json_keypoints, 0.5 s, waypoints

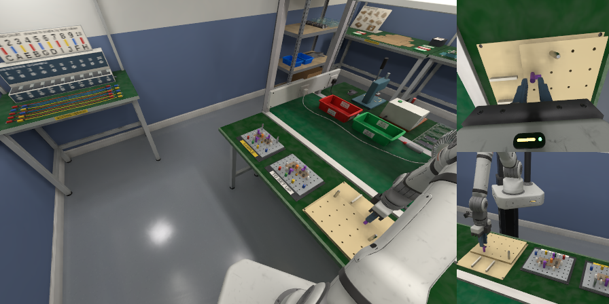R 500 -275 822, -1 0 -100, -76 65 0, 21. Base. Camera 0 175 1551, 66 22 -72, 31 -95 0
{"arm": {"points": [500.6, -275.4, 941.7, 515.4, -288.7, 821.6, 484.5, -261.9, 821.8]}, "base": [0.0, 0.0, 0.000]}

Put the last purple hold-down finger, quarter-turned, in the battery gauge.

{"arm": {"points": [501.4, -276.2, 925.2, 516.0, -289.8, 805.1, 485.1, -263.0, 805.3]}, "base": [-0.1, 0.0, 0.000]}
